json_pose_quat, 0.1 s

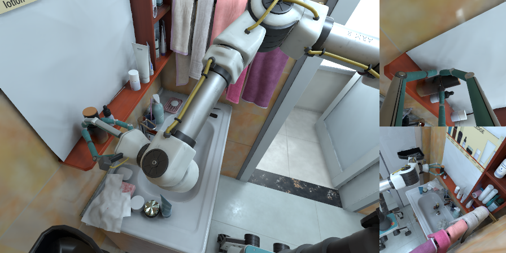R 783 -64 490, 95 -30 -14, -16 -79 59, 39, tips 0 -24 197, 7 -8 197, -39 19 200. Base. Camera 453 211 895, 13 -65 -75, -96 -27 6
{"arm": {"position": [0.783, -0.064, 0.490], "rotation": [0.298, 0.744, 0.125, 0.585], "gripper": 0.039, "thumb": [0.000, -0.024, 0.197], "index": [0.007, -0.008, 0.197], "middle": [-0.039, 0.019, 0.200]}, "base": [0.000, 0.000, 0.000]}

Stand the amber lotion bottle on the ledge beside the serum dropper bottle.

{"arm": {"position": [0.782, -0.067, 0.492], "gripper": 0.073, "thumb": [0.000, -0.043, 0.199], "index": [0.032, 0.016, 0.199], "middle": [-0.050, 0.028, 0.200]}}
